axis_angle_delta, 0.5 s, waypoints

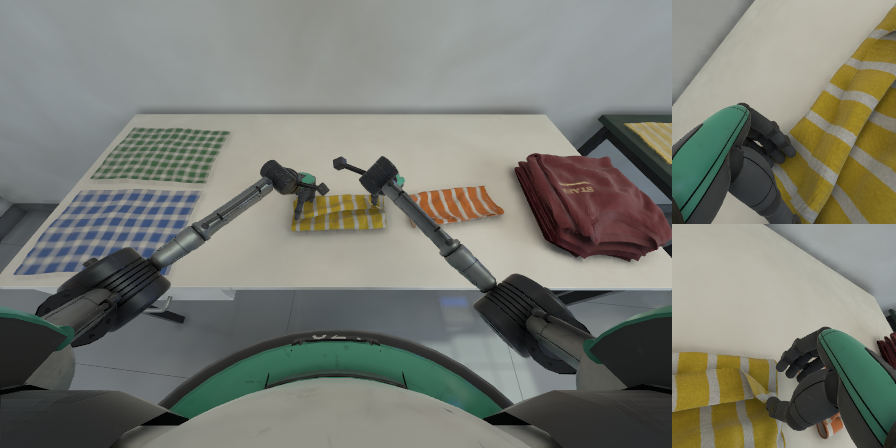R 531 -128 846, 4 -2 -100, 88 -48 4, 32, tips 15 23 124, 21 70 125, 4 70 125, -13 71 122, -28 73 109. L 550 89 799, -3 1 -100, -95 30 3, 68, tips 6 27 115, 21 -56 125, 4 -56 125, -12 -57 121, -27 -59 109. Base. Head 0 54. Camera 93 0 1369, 54 0 -84, 0 -100 0

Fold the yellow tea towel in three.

right position: -0.8 0.2 -1.5; rotation: -0.43 0.39 0.81 0.1; gripper: 3.2; thumb: 0.0 0.0 0.0; index: 0.0 0.0 0.0; middle: 0.0 0.0 0.0; ring: 0.0 0.0 0.0; little: 0.0 0.0 0.0
left position: 0.0 0.0 0.0; gripper: 6.8; thumb: 0.0 0.0 0.0; index: 0.0 0.0 0.0; middle: 0.0 0.0 0.0; ring: 0.0 -0.1 0.0; little: 0.0 0.0 0.0
